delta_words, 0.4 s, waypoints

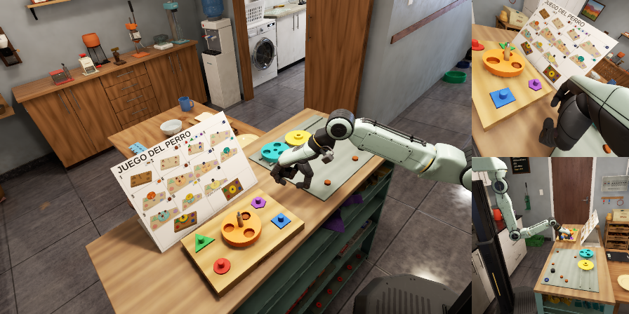R 102 619 638, -6 99 -11, -90 -1 43, 16, tips 22 31 128, 23 81 130, 8 52 90, -14 49 80. Base. Camera 1590, -8 59 80, 99 13 0

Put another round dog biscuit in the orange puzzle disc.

R right 121 down 9 away 77 cw 3 tipright 1 open 1t500500500i500500500m500500500r500500500 B500500500
